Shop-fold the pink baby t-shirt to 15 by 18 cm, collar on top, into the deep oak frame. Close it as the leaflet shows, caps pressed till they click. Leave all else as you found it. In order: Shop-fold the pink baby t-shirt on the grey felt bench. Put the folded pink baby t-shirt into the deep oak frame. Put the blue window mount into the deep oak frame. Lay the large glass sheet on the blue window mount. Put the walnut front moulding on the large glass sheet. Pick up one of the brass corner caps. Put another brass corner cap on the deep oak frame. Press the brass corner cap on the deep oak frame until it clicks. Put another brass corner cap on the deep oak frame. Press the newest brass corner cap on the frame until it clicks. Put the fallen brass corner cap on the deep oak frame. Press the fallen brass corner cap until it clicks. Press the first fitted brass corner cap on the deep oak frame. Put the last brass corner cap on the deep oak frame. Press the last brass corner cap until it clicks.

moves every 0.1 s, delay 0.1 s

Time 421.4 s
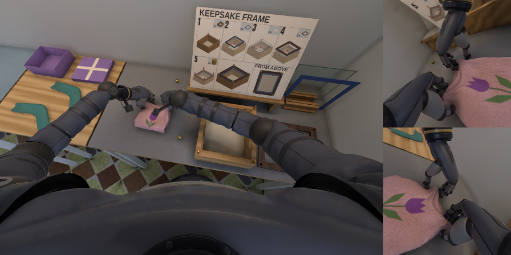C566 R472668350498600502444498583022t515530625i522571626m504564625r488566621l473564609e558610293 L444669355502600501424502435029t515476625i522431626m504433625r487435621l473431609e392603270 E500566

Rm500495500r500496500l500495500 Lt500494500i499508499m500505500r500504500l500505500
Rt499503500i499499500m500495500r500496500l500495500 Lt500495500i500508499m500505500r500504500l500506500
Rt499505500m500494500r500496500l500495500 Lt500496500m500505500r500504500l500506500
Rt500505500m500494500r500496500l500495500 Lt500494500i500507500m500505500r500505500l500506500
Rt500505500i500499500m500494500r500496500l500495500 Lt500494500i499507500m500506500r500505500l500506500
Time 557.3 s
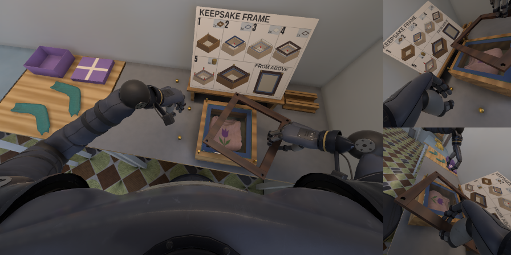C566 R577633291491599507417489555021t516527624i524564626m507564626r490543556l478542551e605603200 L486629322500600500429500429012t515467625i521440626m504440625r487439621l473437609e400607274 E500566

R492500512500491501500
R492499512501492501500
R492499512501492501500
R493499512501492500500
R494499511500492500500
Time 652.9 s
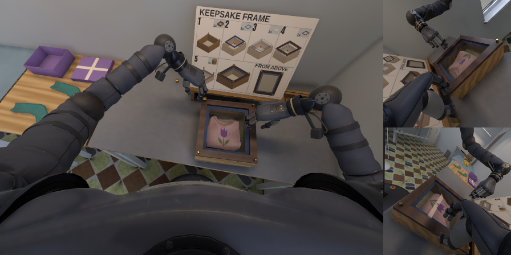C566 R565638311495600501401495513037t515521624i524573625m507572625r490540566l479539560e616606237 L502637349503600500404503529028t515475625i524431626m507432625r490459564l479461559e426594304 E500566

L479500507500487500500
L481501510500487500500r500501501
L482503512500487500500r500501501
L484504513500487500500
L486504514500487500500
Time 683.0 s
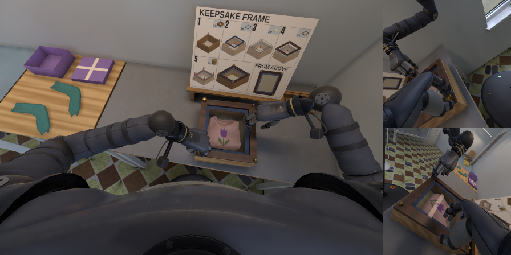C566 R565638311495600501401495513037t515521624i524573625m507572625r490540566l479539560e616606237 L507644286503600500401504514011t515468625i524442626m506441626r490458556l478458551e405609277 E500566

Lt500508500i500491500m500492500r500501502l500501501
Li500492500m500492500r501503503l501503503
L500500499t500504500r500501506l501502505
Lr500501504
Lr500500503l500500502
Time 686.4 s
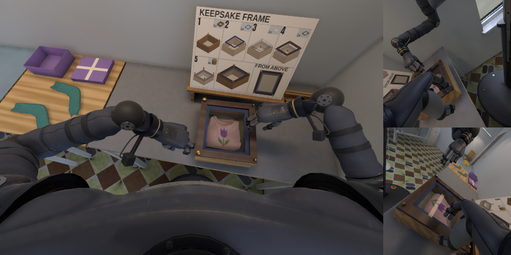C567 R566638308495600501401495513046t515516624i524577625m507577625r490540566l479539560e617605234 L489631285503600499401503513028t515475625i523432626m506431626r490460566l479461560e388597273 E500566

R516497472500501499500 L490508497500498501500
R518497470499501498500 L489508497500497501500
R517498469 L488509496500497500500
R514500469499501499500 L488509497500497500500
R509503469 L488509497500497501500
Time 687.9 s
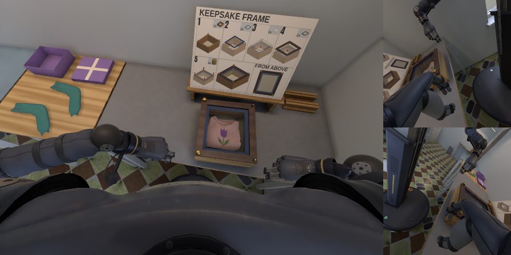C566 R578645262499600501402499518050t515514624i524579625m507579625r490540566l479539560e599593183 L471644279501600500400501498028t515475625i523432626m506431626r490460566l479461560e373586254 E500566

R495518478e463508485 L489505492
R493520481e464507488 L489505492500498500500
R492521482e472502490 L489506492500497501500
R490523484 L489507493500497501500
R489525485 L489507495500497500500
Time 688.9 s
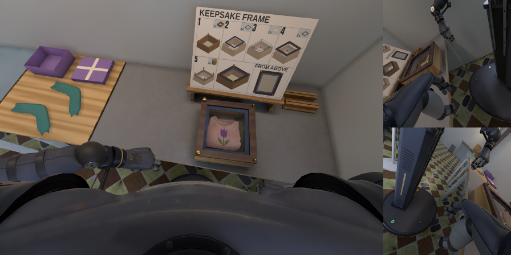C566 R568670244500600500402500519050t515514624i524579625m507579625r490540566l479539560e574595172 L459651272500600500401500488028t515475625i523432626m506431626r490460566l479461560e366574245 E500566

R487530495500499500500e509502504 L489506493500497500500
R488530496e508505506 L490505493500497500500
R488531498e507508508 L489505492
R488532499500499500500 L489505491500498500500
R488533499 L489504490500497500500
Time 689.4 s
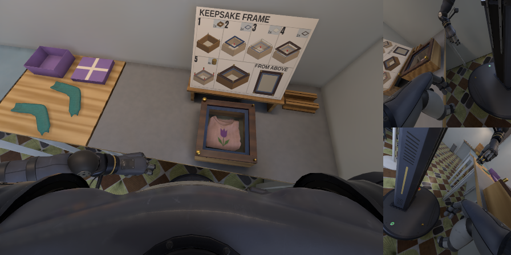C566 R561686241500600500402500518050t515514624i524579625m507579625r490540566l479539560e577597175 L453654268500600500401500483028t515475625i523432626m506431626r490460566l479461560e364567242 E500566

R487533500500499500500 L490504489500497500500
R487533501e498515514 L490504489500498500500
R486533502500499500500e502515515 L490503489500498500500
R485533503e505515517 L490503490500498500500
R485532504501499500500e501516518 L490504490500497500500
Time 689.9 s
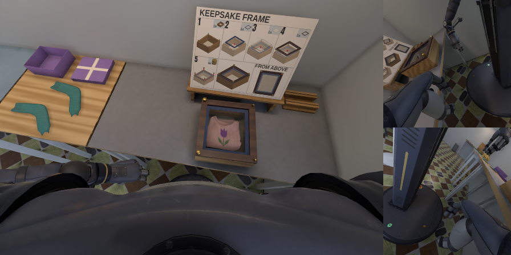C566 R555704241500600500401500516050t515514624i524579625m507579625r490540566l479539560e576606182 L448656262500600500402500479028t515475625i523432626m506431626r490460566l479461560e363561240 E500566

R485531504 L490504490
R486526503500499500500e497514517 L491503491500498501500
R489520502e504510515 L493502493
R494514502e504507511 L495501495500499500500
R496510501 L497501497
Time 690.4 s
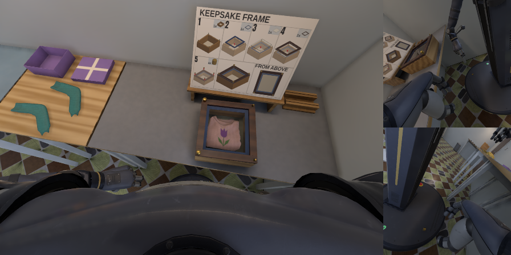C566 R547719243500600500401500514050t515514624i524579625m507579625r490540566l479539560e576613191 L443658257500600500403500475028t515475625i523432626m506431626r490460566l479461560e362556239 E500566

R498505501
hold
hold
L500500500
hold
Rt500497501i499505502m499496499
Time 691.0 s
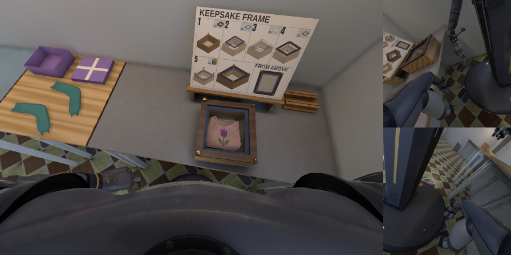C566 R546722243500600500401500514050t515514624i524579625m507579625r490540566l479539560e575615193 L442658257500600500403500474028t515475625i523432626m506431626r490460566l479461560e362555239 E500566

Rt500489501i496513502m498483489
Rt500481500i495519500m499470471
Rt501479498i493517498m500470458
Rt500484498i494514497m502484465
Rt500491498m501494479
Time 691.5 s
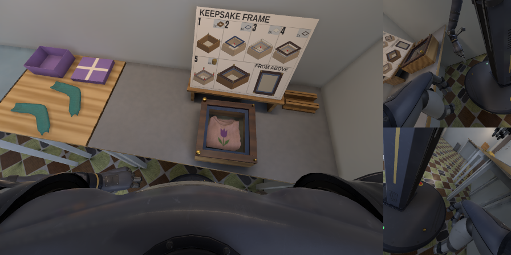C566 R546722243500600500401500514064t515494624i518600625m506546589r490540566l479539560e576615193 L442658257500600500403500474028t515475625i523432626m506431626r490460566l479461560e362555239 E500566

Rm500499491
hold
hold
R500502500 L500503500
R500507500e500507500 L500507500e500507500
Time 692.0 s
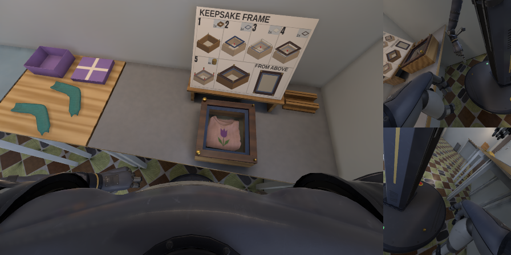C566 R546722243500600500401500514072t515488623i515606624m506544575r490540566l479539560e576615193 L442658257500600500403500474028t515475625i523432626m506431626r490460566l479461560e362555239 E500566

R500512500e500513499 L500512500e500512500
R500516500e500518499 L500516500e500516500
R500520500e500520500 L500520500e500520500
R500525500e500523502 L500524500e500524500
R500527500e499524503 L500526500e500526500
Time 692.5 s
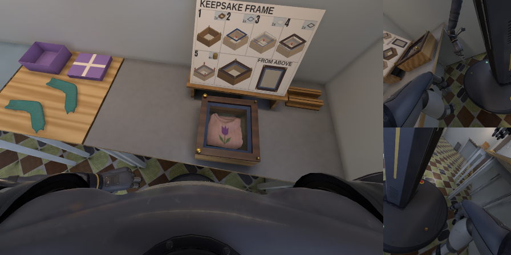C566 R546723243500600500401500514072t515488623i515606624m506544575r490540566l479539560e575613193 L442659256500600500403500474028t515475625i523432626m506431626r490460566l479461560e362554239 E500566

R500525500e499523503 L500525500e500525500
R500520501e500520500 L500521500e500521500
R500519500e500520499 L500519500e500520500
R500520500e500521500 L500520500e500521500
R500521500e500521501 L500522500e500522500
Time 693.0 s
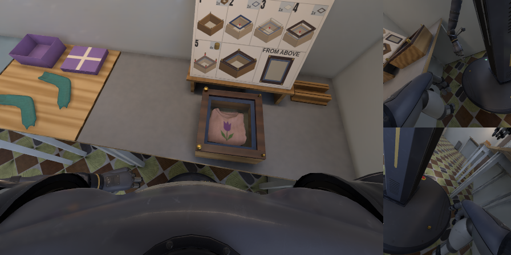C566 R546724243500600500401500514072t515488623i515606624m506544575r490540566l479539560e575614194 L442660256500600500403500474028t515475625i523432626m506431626r490460566l479461560e362556238 E500566

R500520500e500520501 L500521500e500521500
R500519500e500520500 L500519500e500519500
R500519500e500520499 L500518500e500519500
R500521500e500521500 L500520500e500520500
R500520500e500520500 L500520500e500520500
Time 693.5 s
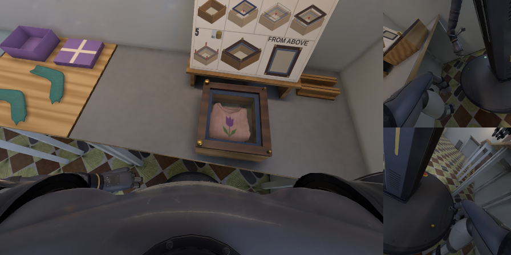C566 R546724243500600500401500514072t515488623i515606624m506544575r490540566l479539560e575614194 L442660257500600500403500474028t515475625i523432626m506431626r490460566l479461560e362556238 E500566

R500520500e500520500 L500520500e500521500
R500519500e501520499 L500519500e500520500
R500521500e500521500 L500521500e500522500
R500521500e500521500 L500521500e500522500
R500522500e500522501 L500522500e500522500
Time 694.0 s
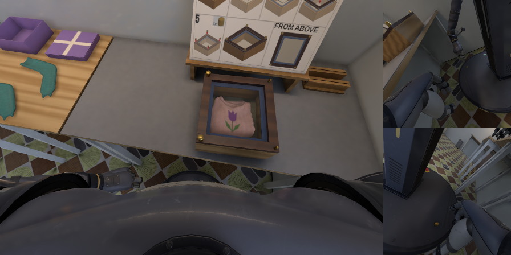C566 R546724243500600500401500514072t515488623i515606624m506544575r490540566l479539560e575614194 L442660256500600500403500474028t515475625i523432626m506431626r490460566l479461560e362556238 E500566

R500521500e500521500 L500521500e500521500
R500520500e500520500 L500520500e500520500
R500519500e500520500 L500519500e500519500
R500520500e500520500 L500519500e500520500
R500518500e501520499 L500518500e500519501
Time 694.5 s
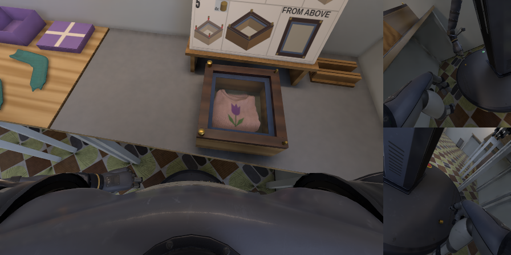C566 R546724244500600500401500514072t515488623i515606624m506544575r490540566l479539560e575614194 L442660257500600500403500474028t515475625i523432626m506431626r490460566l479461560e362556238 E500566

R500514500e501518496 L500515500e499515502
R500509500e501512496 L500509501e500510501
L500504500
hold
R500501499
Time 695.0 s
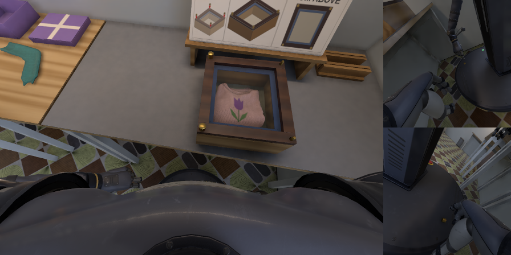C566 R546722244500600500401500514072t515488623i515606624m506544575r490540566l479539560e576614193 L442658257500600500403500474028t515475625i523432626m506431626r490460566l479461560e362555239 E500566

hold
R500501500
Rt500506502i500498501
R499501501499499500500t500516502i500490502
R498502502498498500500t500516501i500489501
R497504503497497500500i500487501
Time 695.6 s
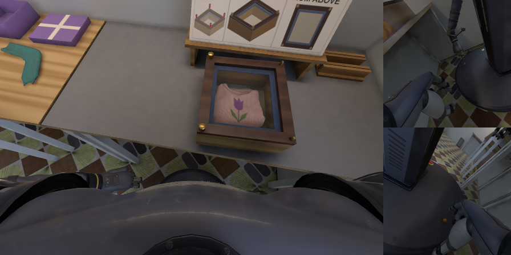C566 R546722244500600499401500514064t515494624i515602625m506544575r490540566l479539560e576615193 L442658257500600500403500474028t515475625i523432626m506431626r490460566l479461560e362555239 E500566

R496505504496497500500t500509499i500489500
R495506504494496500500t500514500i500488500
R494507505494496500500t500515500i500489500
R494508505493495500500t500512500i500489500
R494507505493495500500t500508500i500488500
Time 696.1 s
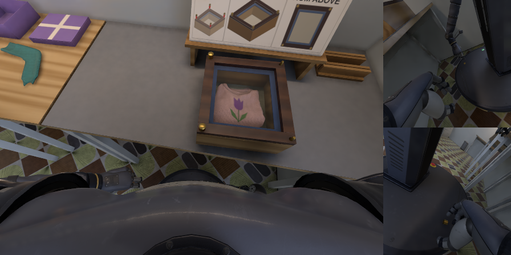C566 R543725245501600491400501507032t515515624i515582625m506544575r490540566l479539560e575619200 L442658257500600500403500474028t515475625i523432626m506431626r490460566l479461560e362555239 E500566

R494507505494495500500t500501500i500496500m500500499
R494507505494496500500t500498500i500498500m501500500
R494507506493496500500t500499500i500498500
R494507506493495500500t501504499i501492499m500500499r500500499l500500499
R493507505494495500500t501500500i500499500m499500500r500500501l501500500
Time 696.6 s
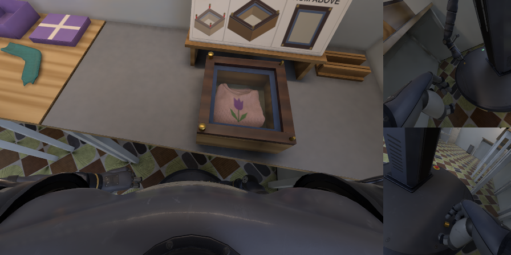C566 R540729248502598479400502498023t515520624i515573626m507543574r490540566l479539560e574624211 L442658257500600500403500474028t515475625i523432626m506431626r490460566l479461560e362555239 E500566

R493507505494495500500t500505499i500496499m500500499r500500499l500500499
R494507505493495500500t499500500i499501500m500500501r500500501l500500501e499507525
R494507506493496500500t500502500i500497500r499500500l500500501e500506527
R495507505494496500500t501505499i501494499m500500498r500500498l500500498
R494507505494495500500t500500501i500501500m500500501r500499500l501500500
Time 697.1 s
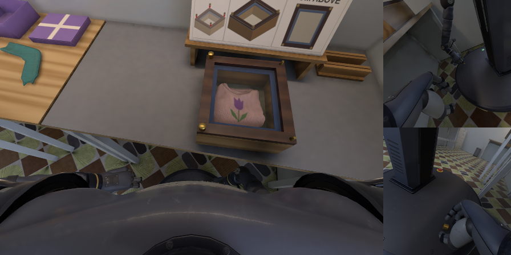C566 R537732250505594467401501489018t515523624i515569625m506543574r490540566l479539560e572628224 L442658257500600500403500474028t515475625i523432626m506431626r490460566l479461560e362555239 E500566

R494506504494496500500m500500501r500500501
R495504504495497500500l500500501
R497503503497497500500t500499500
R498502502
R499501501499499500500
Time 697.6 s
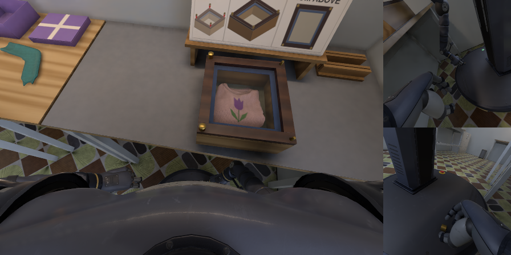C566 R534735252507591459402500482018t515523625i515570625m506543575r490540566l479539560e568630235 L442658256500600500403500474028t515475625i523432626m506431626r490460566l479461560e362555239 E500566

hold
hold
hold
R500501499
R500502499
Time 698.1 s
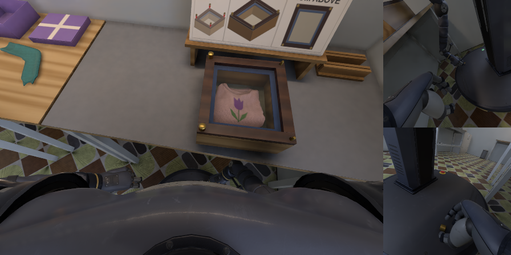C566 R534735252507591459402499481018t515523624i515570625m506543575r490540566l478539559e567630237 L442658257500600500403500474028t515475625i523432626m506431626r490460566l479461560e362555239 E500566

R500503499
R500503499500499500500
R500504499
R500504499
hold
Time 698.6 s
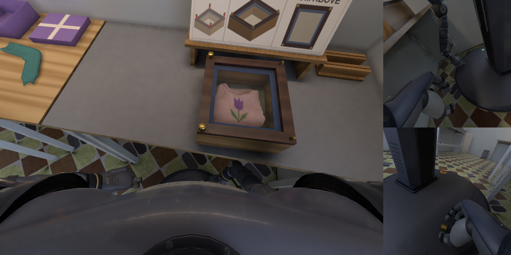C566 R534737251508591458402499480018t515523624i515570625m506543575r490540566l478539559e566630238 L442658257500600500403500474028t515475625i523432626m506431626r490460566l479461560e362555239 E500566

hold
R500500500
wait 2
Rt500505500i500497500
Ri500496500
Rt500505500
Rt500505500i500496500
